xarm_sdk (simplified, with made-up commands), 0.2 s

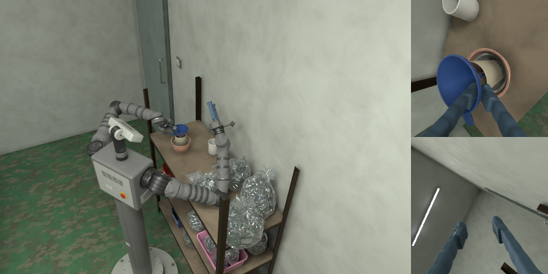R 600 -217 1412, 50 65 57, 72 5 -69, 46. L 538 34 1124, 56 -10 -82, -80 18 -57, 2. Camera -844 -1090 2480, 67 42 -62, 54 -84 1
right.set_servo_cartesian([600.0, -217.3, 1411.7, -50.5, -26.3, -57.8])
right.set_gripper_position(318)
left.set_servo_cartesian([537.7, 34.4, 1123.8, -145.1, 1.4, -101.7])
left.set_gripper_position(16)

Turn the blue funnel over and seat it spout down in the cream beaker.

right.set_servo_cartesian([599.9, -217.1, 1411.8, -50.5, -26.3, -57.8])
left.set_servo_cartesian([537.7, 34.5, 1106.8, -145.1, 1.4, -101.7])
left.set_gripper_position(0)
